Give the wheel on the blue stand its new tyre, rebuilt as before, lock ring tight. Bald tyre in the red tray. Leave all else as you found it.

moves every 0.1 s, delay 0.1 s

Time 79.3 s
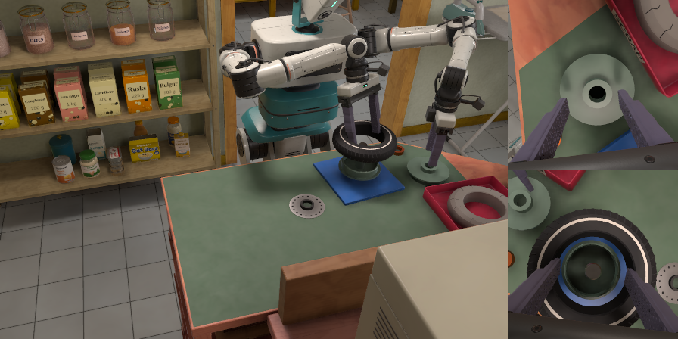C538 R589707545521595475424500435093e503659546 L643724551500600500482500402072e671653621

R499525501
R499520501
R500514501
R500509501500501500500
R500507500500507500500
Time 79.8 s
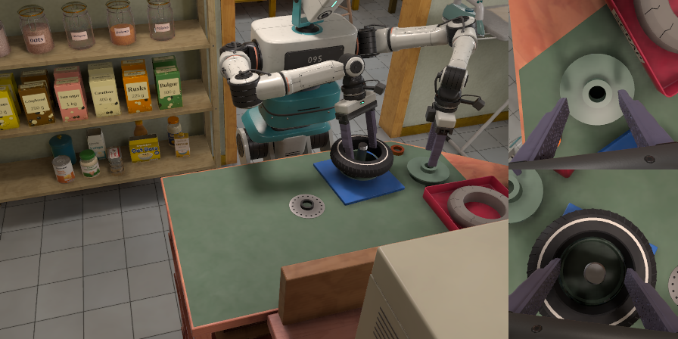C538 R589718545521595475424500436093e502664545 L643724551500600500482500402072e671653621

R499508500500514500500
R499512501500517500500
R500513501501517500500
R500514501501517500500
R500515501500517500500
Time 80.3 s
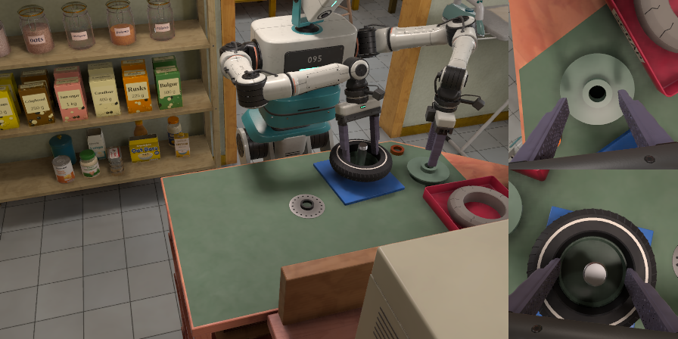C538 R588722545513595470408500461093e508665546 L643724551500600500482500402072e671653621

R500515501500517500500
R500519501501518500500
R500519501502514500500
R499519500502510501500
hold
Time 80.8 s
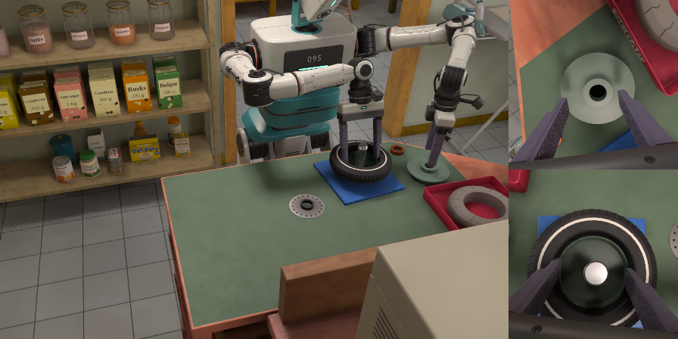C538 R588723545509594466403500475092e511665546 L643724552500600500482500402072e671653621

hold
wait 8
R500511501503504501500 L501507495
R500505501503501501490 L501513492
R500503501503501501490 L500516494
R500502501503502501490 L500516498
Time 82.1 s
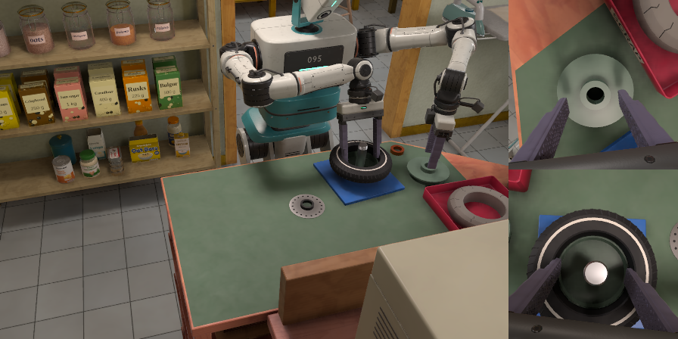C538 R588723545510594467404500473092e510665546 L643727550500600500481500402072e670655619

L500517500
R500501500500502501490 L501515500
L500508501
R499500500500500500500
hold
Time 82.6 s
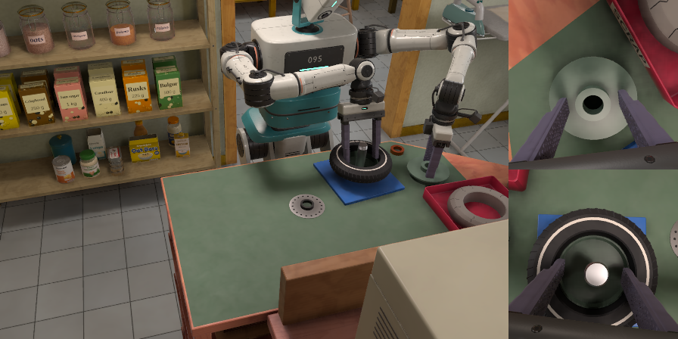C538 R588723545508594468403500475080e511665546 L643734550500600500482500402072e671657619

L500501500500500500460
L500501500500500500460
L500500500500500500460
hold
L500500500500500500460
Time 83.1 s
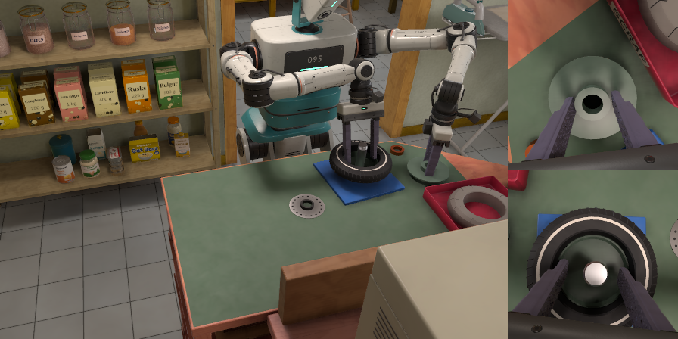C538 R588723545508595469403500475072e511665546 L643734550500600500482500402048e671657619

L500501500500500500490
R500498500 L500501500500500500490
R500486500 L500501500500500500490
R500472500
R498459498
R493455494501499500489e493473506
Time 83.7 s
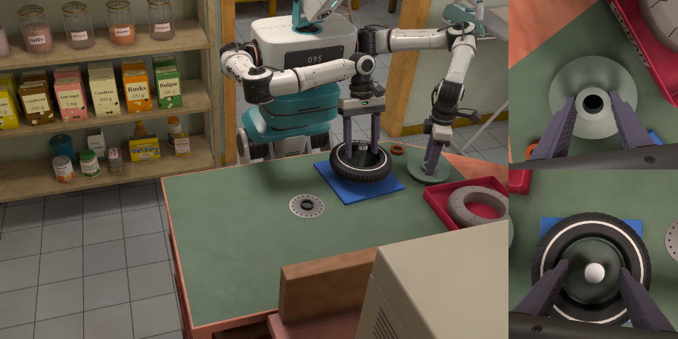C538 R588717545508595469403500475072e511662547 L643734550500600500482500402048e671657619

R480471483503497501500e477483500
R467493471506494502500
R460506466507492502500
R459509465507492503500 L500498500
R459509466507493503500 L500488500500502500500
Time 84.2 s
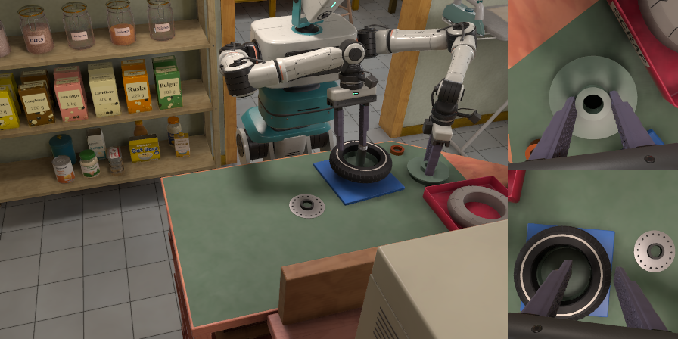C538 R575705534509597476406501467061e496657546 L643734550500600500482500402048e671657619

R459511466506493503500 L500473499500503500500
R460515468506492504500 L498459499500504500500
R463523471507491504500 L496450499500506500500e493480502
R470533476507491504500 L489450499500507500500e489478498
R477541483507492505500 L480453498500508500500e486479494
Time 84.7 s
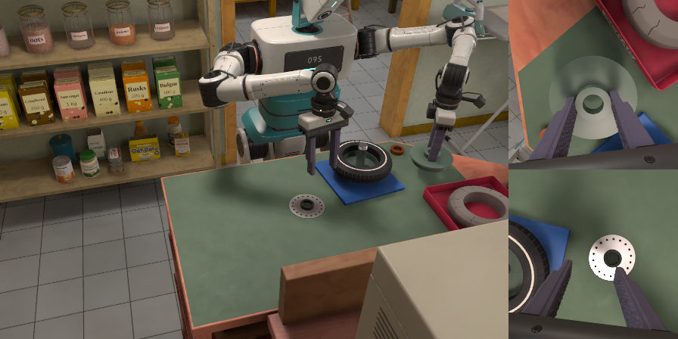C538 R552715515505600493413501451061e479668544 L642715549500600500474500404048e668649619

R487539491505493504500 L469462497500508500500
R494531496503495503500 L460471497500508500500
R498517499 L454482497500507500500
L451490496500507500500
L449497496500506500500
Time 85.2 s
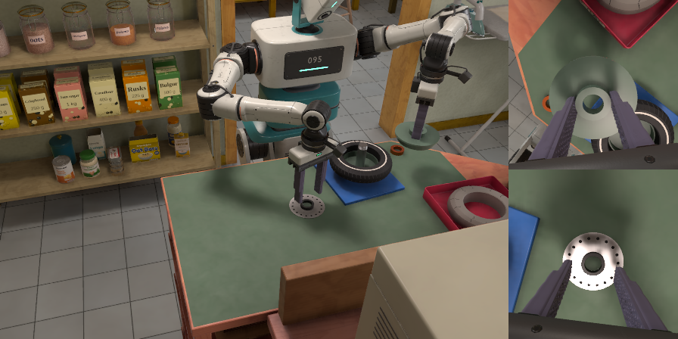C538 R546731512500600500418500443061e480674544 L621699548500600500460500408048e657641611

L448501496500506500500
R500500500 L449502496500506501500
L451502496500505501500
L460501497500504501500e476494486
L471501498499504500500
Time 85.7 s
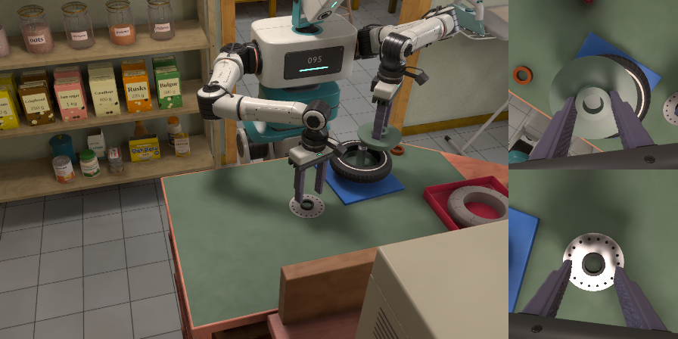C538 R547731512500600500417500444061e480673544 L594700546500600501450501413048e643638600

L486500499499502500500
hold
L501499500
hold
L500500500
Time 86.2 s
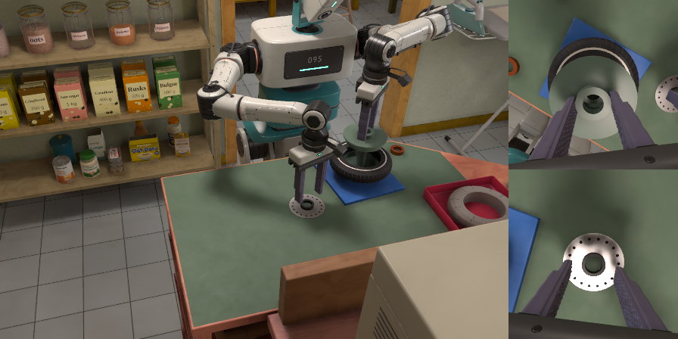C538 R547731512500600500417500444061e479673544 L588700546500600500448500415048e640637599

L500507500
L500514500
L500517500
L500516500
L500515501
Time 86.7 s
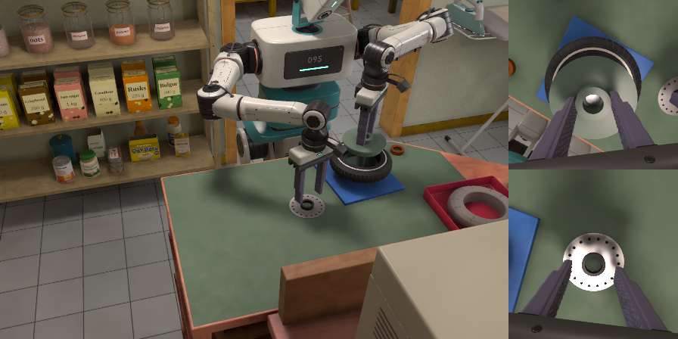C538 R547731512500600500417500444061e479673544 L588706546500600500448500415048e642640598

L500513500
L500511500
L500510500500499500500
L500509500500493500500
L500509500500486500500
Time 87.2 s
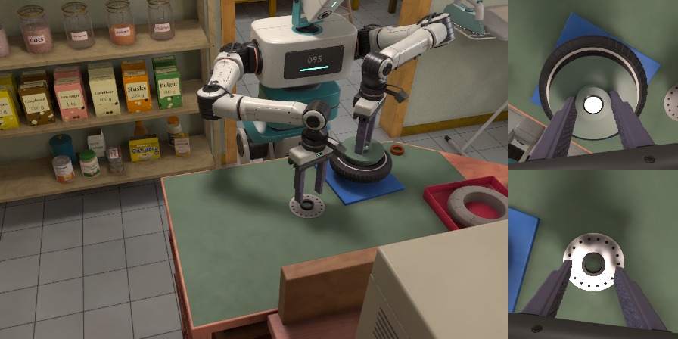C538 R547731512500600500417500444061e479673544 L588713546500600500448500414048e642642597

L500510500500484500500
L500511500500483500500
L500513500500483500500
L500512500500483500500
L500514500500483500500
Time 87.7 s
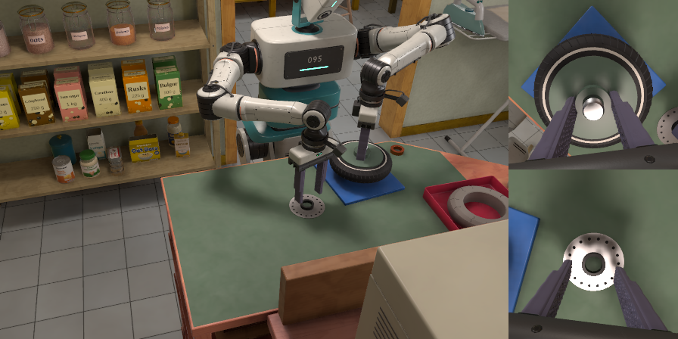C538 R547730512500600500417500444061e479673544 L588717546500600500475500403048e642642597

L500518500500483500500
L500519500500485500500
hold
hold
hold
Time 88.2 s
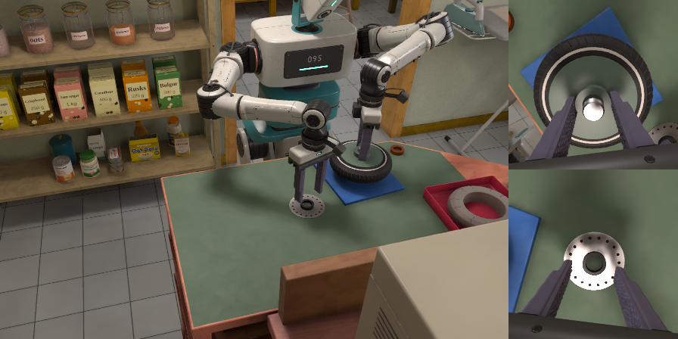C538 R547730512500600500417500444061e479673544 L588717546500600500494500400048e642642597

R500509498 L501511500500498500500
R499517499 L500504500500500500500
R499520499 L500502500
R500517500500499499500
R500510500
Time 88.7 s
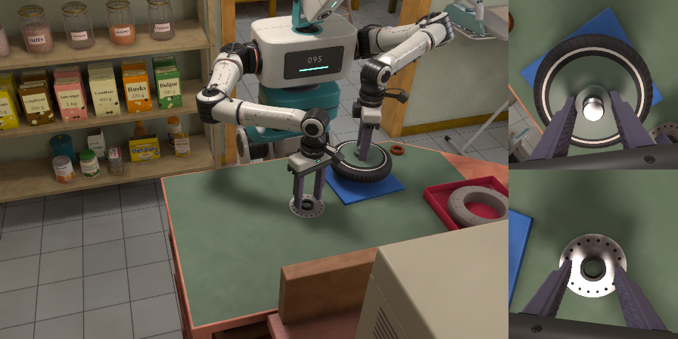C538 R546738512500600500418500443061e478677544 L588717546500600500493500400048e642642597

R499503500500500500500
hold
R500501500500500500460 L500503500500499500525
R501500500500500500460
R501500500500500500460
hold
R500500500500500500460
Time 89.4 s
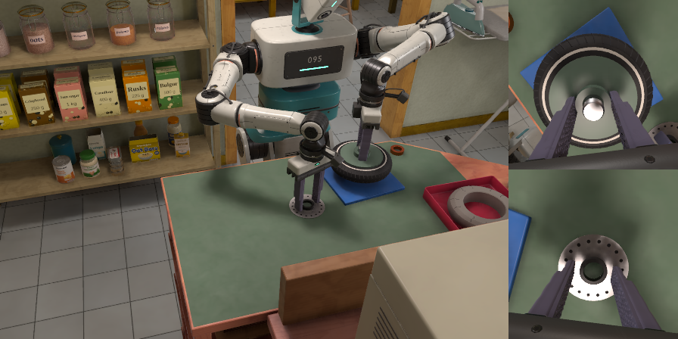C538 R546739512500600500418500443038e478677544 L588717545500600499493499400062e642641597

R500500500500500500490
R500498500500500500490 L500501503
R500488500500500500490 L500491503
R500474500 L501478502
R501461501 L506467506
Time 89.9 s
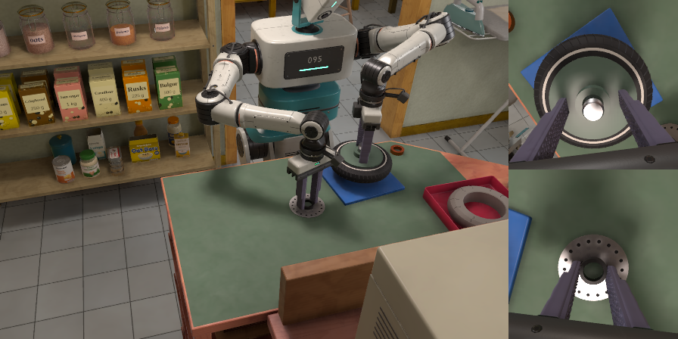C538 R546735512500600500418500443037e478675544 L588715546500600500494500400073e642640599

R504453503 L514467513500501500493
R509451508 L525482522
R515454513e515469503 L533499529501502500500
R524462519e519467505 L537507532501502500500
R531471524e523469506 L537509533501502500500e534505534
